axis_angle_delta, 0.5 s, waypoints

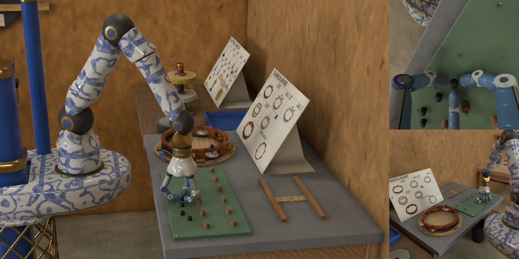R 364 -200 867, 0 0 -100, 100 3 0, 21, tips 0 -19 132, 16 9 132, -16 10 132. Base. Camera 71 -1758 1705, 19 91 -36, 98 -21 0

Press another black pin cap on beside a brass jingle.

position: 0.0 0.0 -0.1; rotation: -0.52 -0.86 0.00 0.1; gripper: 1.2; thumb: 0.0 0.5 0.0; index: -0.4 -0.2 0.0; middle: 0.4 -0.3 0.0
base: 0.0 0.0 0.0
